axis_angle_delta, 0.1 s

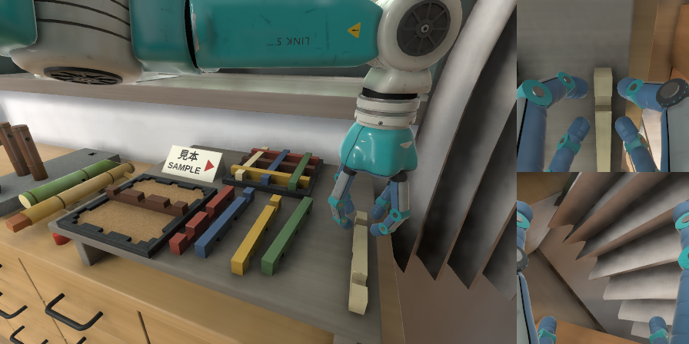R 456 -246 180, 78 18 -59, 20 -98 -4, 126, tips 0 -73 123, 72 0 123, 0 72 123, -72 0 123. L 466 -29 120, 1 -1 -100, 64 -77 1, 36, tips 0 25 123, 25 0 123, 0 -25 123, -24 0 123. Base. Camera 167 26 316, 86 26 -44, 29 -96 0

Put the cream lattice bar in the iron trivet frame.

right position: 0.0 0.0 0.0; thumb: 0.0 0.0 0.0; index: 0.0 0.0 0.0; middle: 0.0 0.0 0.0; ring: 0.0 0.0 0.0
left position: 0.0 0.0 -0.8; rotation: -0.85 -0.38 -0.36 0.1; gripper: 3.6; thumb: 0.0 0.0 0.0; index: 0.0 0.0 0.0; middle: 0.0 0.0 0.0; ring: 0.0 0.0 0.0
base: 0.0 0.0 0.0
